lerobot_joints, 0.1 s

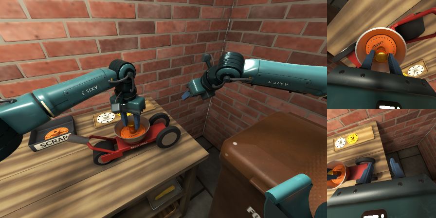R joints 119 72 -110 119 -109 60 48, 516 -298 221, 68 7 -73, 11 -99 0, 48. L joints 91 -1 -83 62 -93 97 -156, 516 -49 143, 1 1 -100, 62 78 1, 39. Torso joints 334. Base. Camera 112 -31 480, 77 -29 -57, -35 -94 0
{"right_j1.pos": 118.5, "right_j2.pos": 71.6, "right_j3.pos": -109.9, "right_j4.pos": 119.4, "right_j5.pos": -109.2, "right_j6.pos": 60.5, "right_j7.pos": 48.0, "right_grip.pos": 43, "left_j1.pos": 91.1, "left_j2.pos": -0.7, "left_j3.pos": -83.1, "left_j4.pos": 62.2, "left_j5.pos": -93.0, "left_j6.pos": 96.5, "left_j7.pos": -155.8, "left_grip.pos": 36, "t1.pos": 333.8, "forward.pos": 0.0, "left.pos": 0.0, "turn_left.pos": 0.0}

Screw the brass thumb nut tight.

{"right_j1.pos": 118.5, "right_j2.pos": 71.6, "right_j3.pos": -109.9, "right_j4.pos": 119.4, "right_j5.pos": -109.2, "right_j6.pos": 60.5, "right_j7.pos": 48.0, "right_grip.pos": 43, "left_j1.pos": 91.1, "left_j2.pos": -0.7, "left_j3.pos": -83.1, "left_j4.pos": 62.5, "left_j5.pos": -93.4, "left_j6.pos": 96.6, "left_j7.pos": -129.7, "left_grip.pos": 41, "t1.pos": 333.8, "forward.pos": -0.1, "left.pos": 0.0, "turn_left.pos": 0.0}
